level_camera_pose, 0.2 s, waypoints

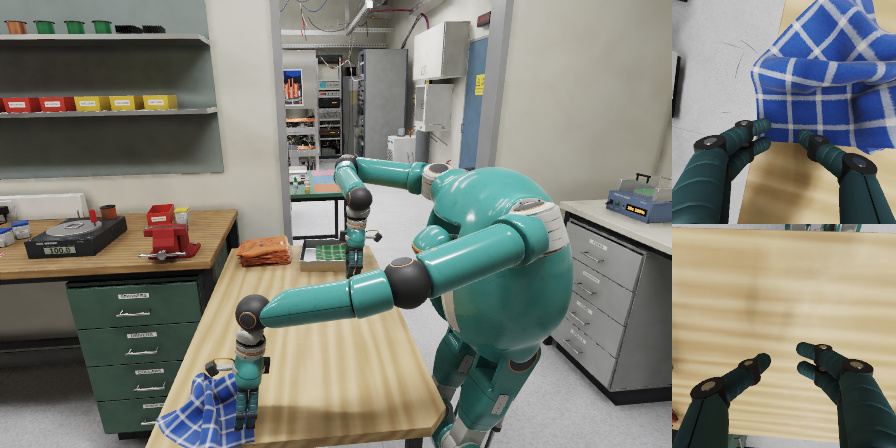R 37 518 1079, -11 99 3, 18 5 -98, 28, tips 0 -23 146, 12 21 147, -12 22 147. L -204 631 629, -16 98 -10, -27 5 96, 28, tips 0 23 146, 12 -22 147, -12 -22 147. Base. Camera 668, -1 32 95, 100 2 0
R509630520489599503518505402028t500500500i500500500m500500500 L449658407484598490473505596028t500500500i500500500m500500500 B500500500

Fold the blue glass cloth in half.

Ri500499500 L449660407483598489472506596028i500501500m500501500
